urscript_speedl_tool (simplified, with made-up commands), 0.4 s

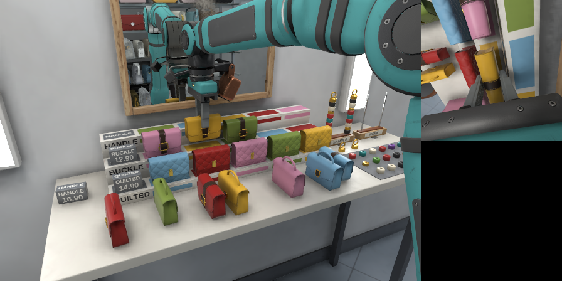R -27 278 778, 0 100 0, -38 0 93, 30. Base. Camera 436, -1 40 92, 100 1 0

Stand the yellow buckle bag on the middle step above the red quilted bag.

speedl(in_tool([0.001, 0.001, 0.041, 0.00, 0.00, 0.00]), a=5)
rq_move(254)
set_base([0.000, 0.000, 0.000])
